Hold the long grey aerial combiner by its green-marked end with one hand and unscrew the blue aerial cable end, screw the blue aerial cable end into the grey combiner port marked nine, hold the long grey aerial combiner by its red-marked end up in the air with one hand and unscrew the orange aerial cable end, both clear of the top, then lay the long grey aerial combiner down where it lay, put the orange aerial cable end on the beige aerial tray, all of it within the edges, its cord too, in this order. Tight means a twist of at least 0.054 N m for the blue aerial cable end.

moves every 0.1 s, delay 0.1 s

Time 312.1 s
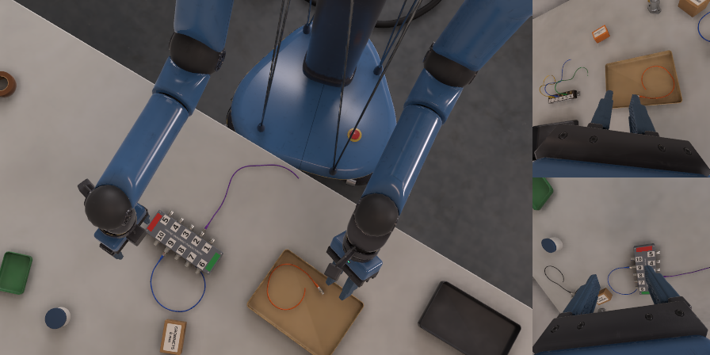C582 R431793262492598483555518581078e471743344 L538794235480579442440537571030e587752340

hold
hold
hold
hold
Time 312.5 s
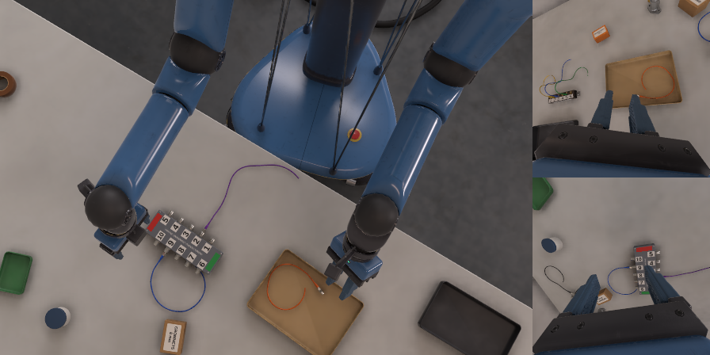C582 R431793263492598483555518581078e471743344 L538794235480579442440537571030e587752340

hold
hold
hold
hold
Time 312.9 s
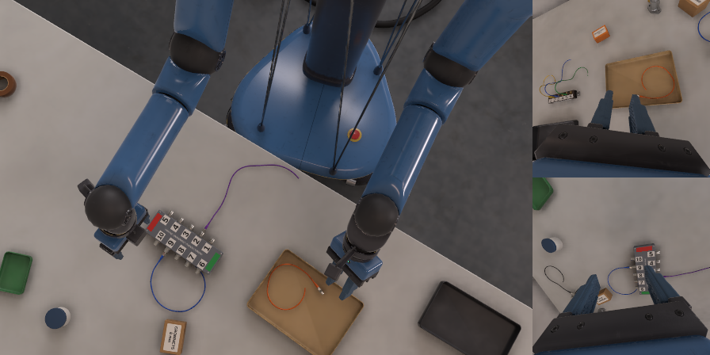C582 R431793262492598483555518581078e471743344 L538794235480579442440537571030e587752340

hold
hold
hold
hold
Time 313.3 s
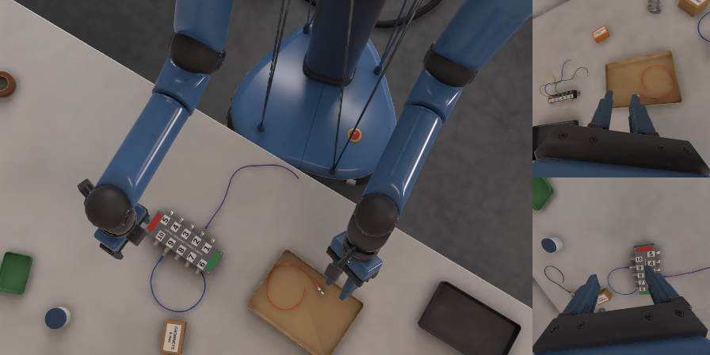C582 R431793262492598483555518581078e471743344 L538794235480579442440537571030e587752340

done
